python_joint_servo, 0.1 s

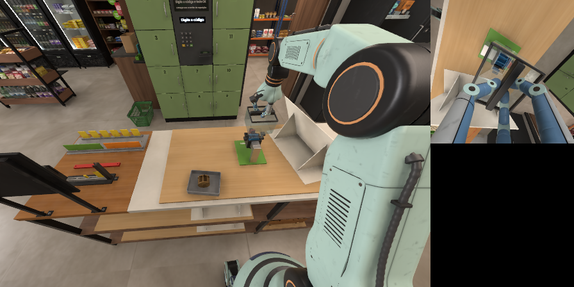R joints 4 22 77 0 67 -4, 569 -41 1173, 14 -2 -99, 99 1 14, 15, tips 0 -11 148, 13 13 147, -13 13 148. Torso joints 308. Base. Head -4 48. Camera 49 205 1559, 67 -4 -74, -7 -100 0
arm.servo_j([0.071, 0.379, 1.350, 0.000, 1.177, -0.077])
arm.gripper.move(0.015)
arm.move_thumb(0.000, -0.011, 0.148)
arm.move_index(0.013, 0.013, 0.147)
arm.move_middle(-0.013, 0.013, 0.148)
torso.move(0.308)
base.move(0.000, 0.000, 0.000)
head.move(-0.067, 0.833)

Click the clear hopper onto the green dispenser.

arm.servo_j([0.071, 0.379, 1.356, 0.001, 1.170, -0.077])
arm.gripper.move(0.001)
arm.move_thumb(0.000, 0.012, 0.134)
arm.move_index(0.002, -0.002, 0.140)
arm.move_middle(-0.003, -0.002, 0.140)
